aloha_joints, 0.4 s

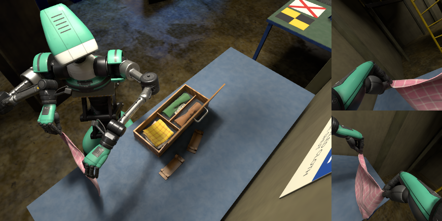R joints 101 34 -61 119 53 -106 86, 490 -48 1176, 28 15 -95, 94 -23 24, 0, tips 16 46 125, 22 54 127, 4 46 125, -13 47 122, -28 49 110. L joints 117 41 -98 74 111 -32 -9, 699 113 1174, 39 -31 -87, -68 53 -50, 0, tips 13 -47 123, 23 -47 125, 4 -46 125, -12 -47 122, -27 -49 109. Torso joints 239. Base. Camera 1021 388 2069, -56 7 -82, 9 100 2
[2.047, 0.722, -1.709, 1.299, 1.945, -0.565, -0.159, 0.00, 0.013, -0.047, 0.123, 0.023, -0.047, 0.125, 0.004, -0.046, 0.125, -0.012, -0.047, 0.122, -0.027, -0.049, 0.109, 1.757, 0.586, -1.068, 2.070, 0.922, -1.845, 1.493, 0.00, 0.016, 0.046, 0.125, 0.022, 0.054, 0.127, 0.004, 0.046, 0.125, -0.013, 0.047, 0.122, -0.028, 0.049, 0.110, 0.239, 0.000, 0.000, 0.000]

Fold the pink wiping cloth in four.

[2.048, 0.711, -1.714, 1.292, 1.934, -0.550, -0.142, 0.00, 0.017, -0.061, 0.116, 0.020, -0.037, 0.120, 0.004, -0.041, 0.123, -0.012, -0.048, 0.122, -0.027, -0.049, 0.109, 1.753, 0.594, -1.067, 2.066, 0.919, -1.835, 1.484, 0.00, 0.018, 0.068, 0.116, 0.020, 0.038, 0.120, 0.005, 0.041, 0.122, -0.013, 0.047, 0.122, -0.028, 0.049, 0.110, 0.239, 0.000, 0.000, 0.000]
